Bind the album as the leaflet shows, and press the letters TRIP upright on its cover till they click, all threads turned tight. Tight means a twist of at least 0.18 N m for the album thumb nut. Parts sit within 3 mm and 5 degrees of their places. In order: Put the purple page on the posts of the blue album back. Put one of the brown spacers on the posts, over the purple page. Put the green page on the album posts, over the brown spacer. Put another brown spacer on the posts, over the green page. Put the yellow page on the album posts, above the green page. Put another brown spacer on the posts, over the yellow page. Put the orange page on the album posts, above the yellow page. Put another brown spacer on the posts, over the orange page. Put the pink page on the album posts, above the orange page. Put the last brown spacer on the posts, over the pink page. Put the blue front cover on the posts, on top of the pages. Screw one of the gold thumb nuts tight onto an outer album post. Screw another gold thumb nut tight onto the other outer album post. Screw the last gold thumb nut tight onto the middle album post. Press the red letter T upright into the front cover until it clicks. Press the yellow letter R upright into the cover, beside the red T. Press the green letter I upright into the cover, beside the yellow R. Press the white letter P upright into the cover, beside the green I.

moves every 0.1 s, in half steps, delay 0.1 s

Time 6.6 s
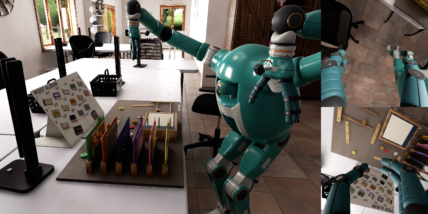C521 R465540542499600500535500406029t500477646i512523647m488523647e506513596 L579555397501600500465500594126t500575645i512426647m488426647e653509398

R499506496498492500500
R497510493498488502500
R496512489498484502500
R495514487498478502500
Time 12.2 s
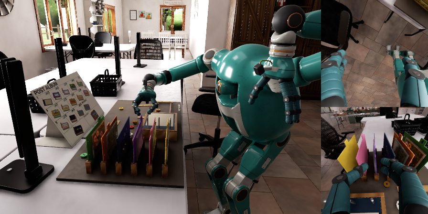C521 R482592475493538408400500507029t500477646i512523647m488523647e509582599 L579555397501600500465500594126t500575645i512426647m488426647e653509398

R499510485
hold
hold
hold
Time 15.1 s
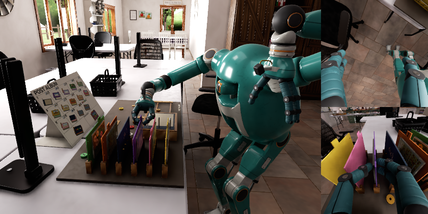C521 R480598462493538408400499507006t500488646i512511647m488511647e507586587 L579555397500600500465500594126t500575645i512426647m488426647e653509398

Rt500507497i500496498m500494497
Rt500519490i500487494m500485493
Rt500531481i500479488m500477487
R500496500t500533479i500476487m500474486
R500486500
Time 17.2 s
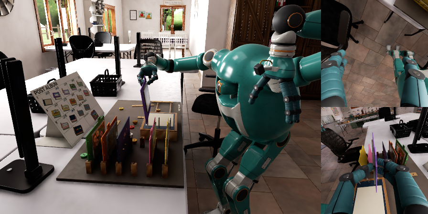C521 R484565507498535406402519509001t500491645i512509646m488509646e519567626 L579555397500600500465500594126t500575645i512426647m488426647e653509398

R503522542495506441500
R506524538495504439500
R506524536497504440500
R504524536497504440500
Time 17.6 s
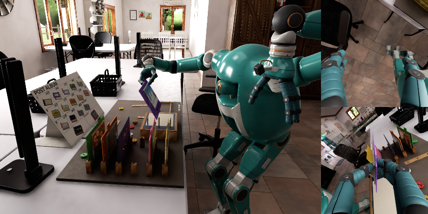C521 R486570516509531405420559512001t500491645i512509646m488509646e525570630 L579555397500600500465500594126t500575645i512426647m488426647e653509398

R504524538500502438500
R504524538501500439500
R505526534503500441500
R506528530504500444500
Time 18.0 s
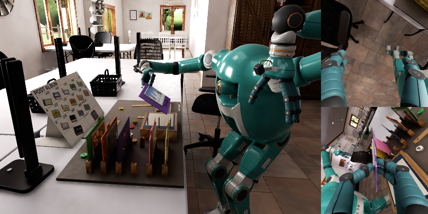C521 R487575524519525405454588514001t500491645i512509646m488509646e528572632 L579555397500600500465500594126t500575645i512426647m488426647e653509398

R504532526505500450500e505498505
R503538521505500458500t500530481i500475486m500474486
R502540517504498466500
R504538511504498472500
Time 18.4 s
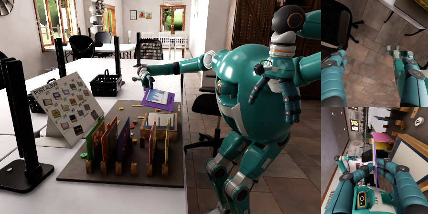C521 R488582529527520406487598517001t500491645i512509646m488509646e529573633 L579555397500600500465500594126t500575645i512426647m488426647e653509398

R503530507503498478500
R501522504503500486500
R500512502502500492500
hold
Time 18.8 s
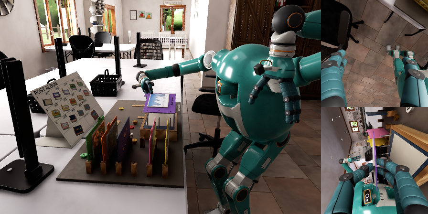C521 R488588531530518407501598520001t500491645i512509646m488509646e529575632 L579555397500600500465500594126t500575645i512426647m488426647e653509398

R500500500
hold
hold
R500504500
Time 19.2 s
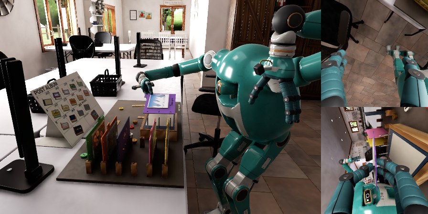C521 R488588531531518407502598520001t500491645i512509646m488509646e529575632 L579555397500600500465500594126t500575645i512426647m488426647e653509398

R500508498502500502500
R500512498
R498514498502498502500
R498518500502498500500
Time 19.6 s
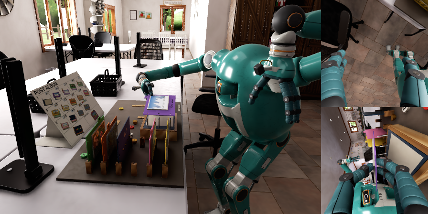C521 R488591531531520407500598521001t500491645i512509646m488509646e529576631 L579555397500600500465500594126t500575645i512426647m488426647e653509398

R500516500502500500500
R500514500
R500510500
R500508500
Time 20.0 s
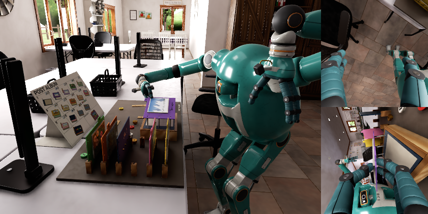C521 R488594531531521407500598522001t500491645i512509646m488509646e529577631 L579555397500600500465500594126t500575645i512426647m488426647e653509398

R500506500
hold
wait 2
R500502500
R500506500
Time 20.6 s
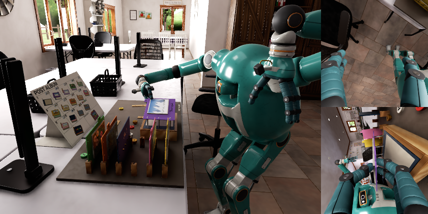C521 R488595531531521407500598522001t500491645i512509646m488509646e529578630 L579555397500600500465500594126t500575645i512426647m488426647e653509398

R500512500
R500520500
R500526500
R500528500
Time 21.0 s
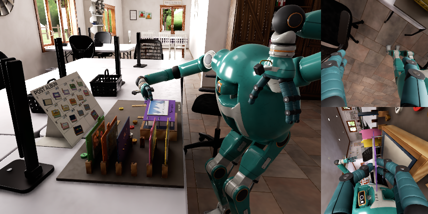C521 R488598531531521407500598522001t500491645i512509646m488509646e529580630 L579555397500600500465500594126t500575645i512426647m488426647e653509398

R502528500
R502526500
R500518500
R500512500
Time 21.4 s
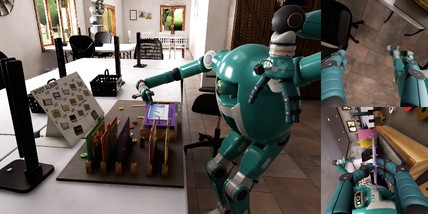C521 R488604531531521407500598522001t500491645i512509646m488509646e530582629 L579555397500600500465500594126t500575645i512426647m488426647e653509398

hold
hold
hold
Rt500516492i500487494m500486494
